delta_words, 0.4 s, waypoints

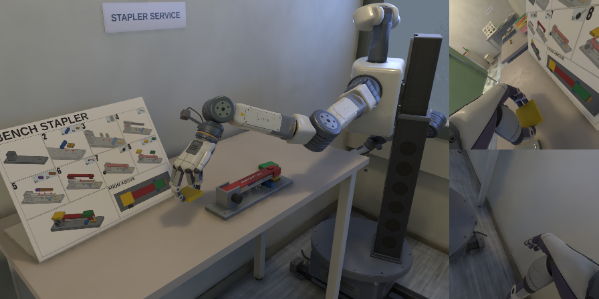R 710 878 1861, 0 100 0, -98 0 17, 96, tips 15 -12 123, 21 106 124, 4 106 125, -13 107 122, -28 104 102. L -93 468 860, 0 100 0, 62 0 79, 47, tips 15 -15 124, 24 -77 126, 7 -77 125, -10 -41 57, -21 -40 52. Base. Camera 1339, 0 38 93, 100 0 0

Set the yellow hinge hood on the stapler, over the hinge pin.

R right 0 cw 1 L right 22 up 41 away 5 cw 30 close 15t501485498i499508499m500508498r500497498l500498499 B500500500
